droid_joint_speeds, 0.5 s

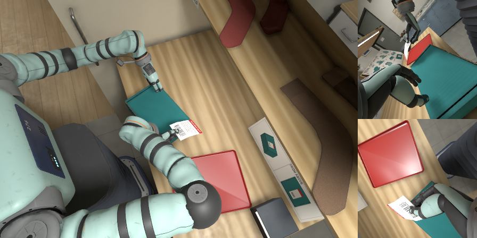R joints 90 42 -99 126 76 -94 -41, 425 -91 173, 93 0 -37, -37 -7 -93, 0, tips 13 33 104, 19 41 105, 3 43 105. L joints 35 34 -21 99 102 -100 -13, 462 139 143, 6 -3 -100, -15 99 -4, 32, tips 13 -17 104, 18 -61 105, 4 -62 105. Torso joints 348. Base. Camera 281 -315 912, 23 33 -92, 85 -53 2

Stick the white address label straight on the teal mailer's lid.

[0.10, -0.51, 0.11, -0.39, 0.33, 0.03, -0.16, 1.00, 0.000, 0.000, 0.000, 0.000, 0.000, 0.000, 0.000, 0.000, 0.000, 0.00, 0.00, 0.00, 0.00, 0.00, 0.00, 0.00, 0.61, 0.000, 0.000, 0.000, 0.000, 0.000, 0.000, 0.000, 0.000, 0.000, 0.000, 0.000, 0.000, 0.000]
